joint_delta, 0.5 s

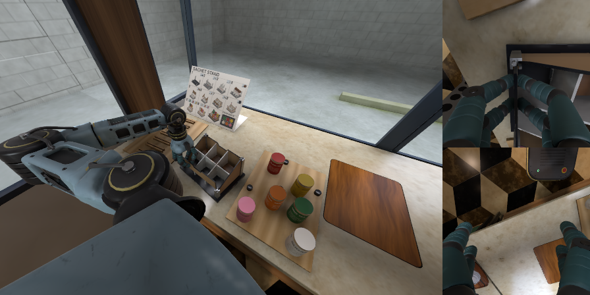R joints 9 122 16 117 -50 96 121, 342 -329 333, 0 0 -100, 0 100 0, 112, tips 19 -66 131, 19 66 131, -19 66 131, -19 -66 131. L joints 95 133 -103 129 -93 85 7, 208 478 80, 1 -9 -100, 98 18 -1, 0, tips 19 6 130, 19 -7 131, -19 -7 131, -19 7 131. Torso joints 623. Base. Head 55 45. Camera 97 66 566, 40 58 -71, 82 -57 0

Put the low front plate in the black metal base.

R500500500500500500500500 L483489479521450476536500t500480488i500530480m500532478r500473482 B500500500
